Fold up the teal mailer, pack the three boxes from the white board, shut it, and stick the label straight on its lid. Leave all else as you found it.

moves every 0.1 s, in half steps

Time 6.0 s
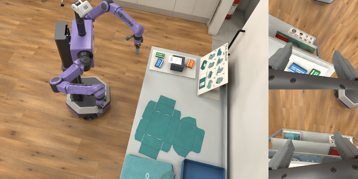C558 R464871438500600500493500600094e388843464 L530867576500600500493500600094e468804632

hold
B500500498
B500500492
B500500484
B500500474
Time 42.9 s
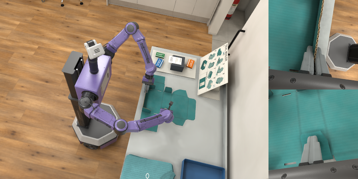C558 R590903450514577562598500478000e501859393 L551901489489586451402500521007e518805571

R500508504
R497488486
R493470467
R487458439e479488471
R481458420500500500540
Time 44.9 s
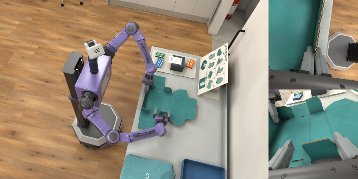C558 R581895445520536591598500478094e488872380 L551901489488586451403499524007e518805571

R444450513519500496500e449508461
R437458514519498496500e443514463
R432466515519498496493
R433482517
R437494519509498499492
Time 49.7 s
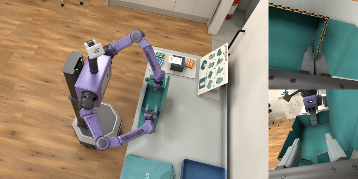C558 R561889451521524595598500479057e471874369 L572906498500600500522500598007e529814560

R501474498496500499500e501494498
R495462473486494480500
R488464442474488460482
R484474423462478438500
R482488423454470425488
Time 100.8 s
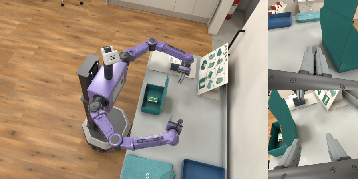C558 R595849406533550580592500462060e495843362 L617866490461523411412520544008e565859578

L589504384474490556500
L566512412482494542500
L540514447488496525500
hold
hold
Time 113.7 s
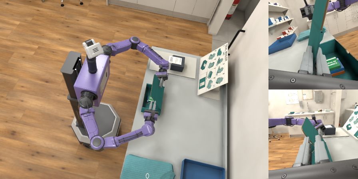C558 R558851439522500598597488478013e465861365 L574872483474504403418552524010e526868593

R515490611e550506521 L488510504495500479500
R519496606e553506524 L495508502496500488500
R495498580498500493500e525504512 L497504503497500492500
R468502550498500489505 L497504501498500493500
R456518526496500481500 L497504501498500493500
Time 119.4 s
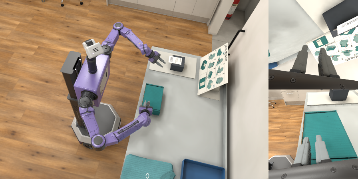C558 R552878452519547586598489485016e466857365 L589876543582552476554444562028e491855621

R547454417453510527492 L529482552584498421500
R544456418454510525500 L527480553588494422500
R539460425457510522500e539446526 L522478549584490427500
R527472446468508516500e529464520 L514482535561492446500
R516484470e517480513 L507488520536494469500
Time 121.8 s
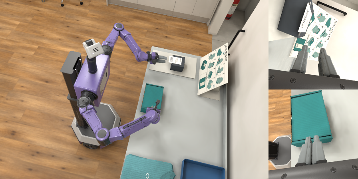C558 R560870437515572567598499480006e475843370 L594873553599513500513402517028e491857621

Le511402487
Le500484500
Re500502500
Le500502500
R500502500500500500494 L499502502503500499503e497510501
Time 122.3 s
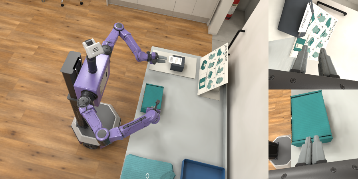C558 R560871437515572567598499480006e475843370 L594873553599513500513402517029e491857621

R503496499 L501496509506498496500
R501496496497500501500 L502498516509498493500
R503494493 L501502524511496494500
R503496493495502502500 L503502527512496492500
R505496491495502502500 L503498525512496490500
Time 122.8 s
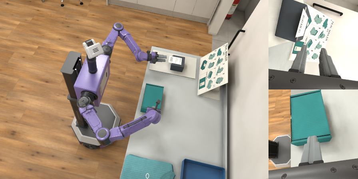C558 R561870436514574566598499480000e475843371 L594873557600509503509401511031e489857622

R505496491495502502500 L504496523513498488500
R505494491495502502500e505484504 L504492523513498488500e488534504
R503492493495502502500e504474501 L504494523512498490500e490520503
R504492491495502502500 L502496522512496490500
Re505484491 L502502535512498492500
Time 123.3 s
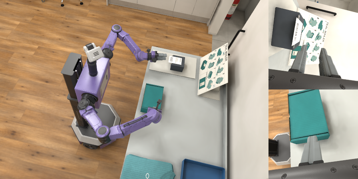C558 R562869434514576563598500479000e475843374 L595872562600502505502400502031e486863622

Re508488486 L502502550
Re505484481 L504502551504500495500
Re506486479 L501502537
Re506486479
Re506486479
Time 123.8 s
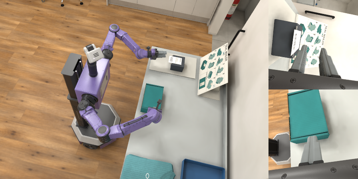C558 R562868434514576563598500478000e476843375 L595872568600503506503400500031e481863624

Re506488479
Re506488479
Re506486479
Re506486479
Re506486479
L500500500500500500500
hold
L502502501500498504500
L506514500503496514500
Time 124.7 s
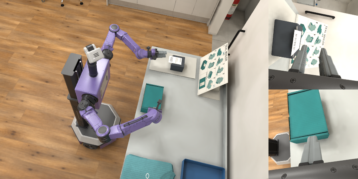C558 R562869434514576563598500478000e476843375 L595872569600503507503400500031e481863624

L513532501505494521500
L519552501506494528500
L530562501506494528500
L544558497
L552548492
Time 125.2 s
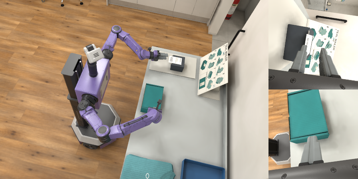C558 R562869434514577563598500478000e476843375 L600881569598518511519402497031e487866622

L549532491501498503500
L540520492501500498500
hold
hold
L503500499
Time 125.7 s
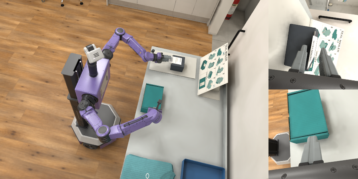C558 R562869434514577563598500478000e476843375 L607886568598519511519402497031e494870620

L501500498500500500491
hold
hold
L500498500
L500498500500500500478
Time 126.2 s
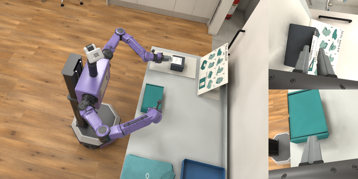C558 R562869434514577563598500478000e476843375 L607886567598519511519402497008e494870620

hold
hold
hold
hold
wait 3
L502490501498502495500
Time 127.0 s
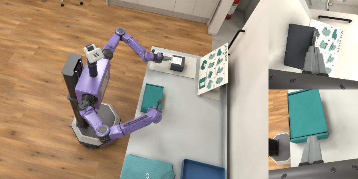C558 R562869434514577563598500478000e476843375 L607885567598519511519402496000e494870620

L501476496497502490500
L494444470497502490500
L484422436497502492500
L469428390
L456452357500502496500e586538449
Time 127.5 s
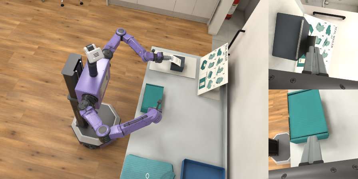C558 R562869434514577563598500478000e476843375 L606876560598514510514401498000e498871618

L448478334500502496500e605552427
L442492326e612560408
L433496327498500495500e611562388
L426496330498500495500e604564373
L416498333e593568358
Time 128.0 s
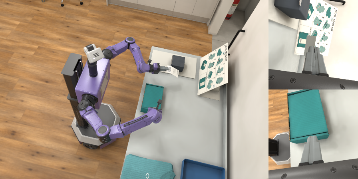C558 R562869434514577563598500478000e476843375 L595873526599511509512401499000e519881601

L408496337500500496500e579570344
L400498342500500496500e561576330
L394498346500500494500e539580320
L388500350e516582313
L384502355500500496500e492580313
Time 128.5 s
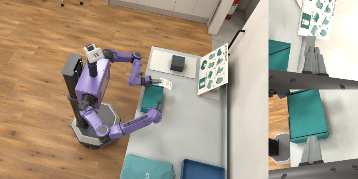C558 R562869434514577563598500478000e476843375 L579873498599509509509400499000e531896568

L385508364500500496500e472574322
L389512376
L404512397
L424510419499502497500
L453506450
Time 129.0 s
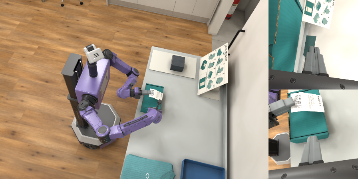C558 R562869434514576563598500478000e476843375 L557875471599507510507400499000e525909537

hold
hold
hold
L500500500
hold
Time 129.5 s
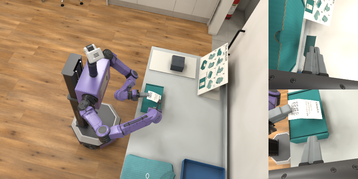C558 R562869434514577563598500478000e476843375 L554876468599506509507400499000e523909534

R505504510e506490502 L497506503500498500500e493494506
R512510530e516488508 L495518507502496501500
R523520558500498500500e531488518 L494530510501494503500
R532528583e545496532 L495538509
R539536599500498500500e555500542 L496536505501498503500
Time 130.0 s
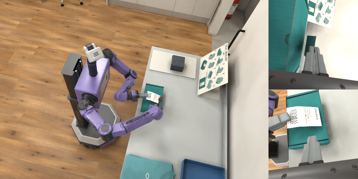C558 R565872443513577563598500479000e479841377 L553880469599507511507400499000e521910535

R541542606e559502548 L497534503
R535552603e558508546 L497528501
R531568593e551516541 L497522501
R522572572e539522528 L497516501
R513562544
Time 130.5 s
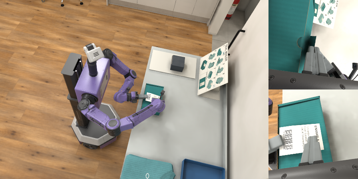C558 R571883461513577563598500480000e490843386 L553885469599508511508400498000e520912537

R505544519
R500530506
R499518502 L500498500
L500496500
L500494500500500500512
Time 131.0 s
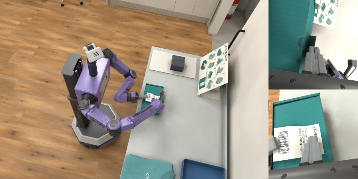C558 R572888463513576563598500479000e491845386 L553885469599508511508400498000e520912537

L500492500
L493490502
R500506500 L484492502
L473492505
L467494507
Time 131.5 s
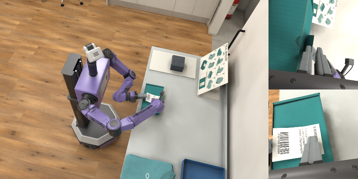C558 R572888463513576563598500479000e491845386 L550883469599508511508400498012e519913536

L469494508500500500503
L476494506
R497498501 L483494504
R493484502
R474474507499498502529
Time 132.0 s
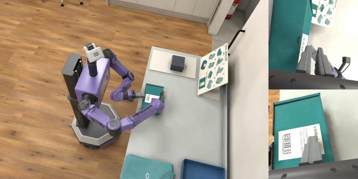C558 R571888463513576563598500479000e491845386 L546882470599508511508400498015e516916535

R444468513
R425480516e457484466
R423500518500500500500e458492465
R439520513e468504471
R465532508
